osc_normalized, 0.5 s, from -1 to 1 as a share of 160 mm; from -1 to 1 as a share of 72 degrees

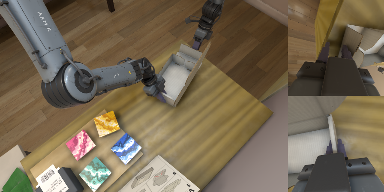R 400 -117 24, 58 0 -81, -1 -100 0, 13. L 402 213 36, 1 -35 -94, -1 -94 35, 40. Base. Camera 525 -438 814, -25 33 -91, 84 53 -4

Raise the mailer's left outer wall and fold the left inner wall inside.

[0.000, 0.000, 0.000, 0.000, 0.000, 0.000, 0.91, 0.001, -0.027, -0.092, 0.192, -0.001, 0.000, 0.14, 0.000, 0.000, 0.000]
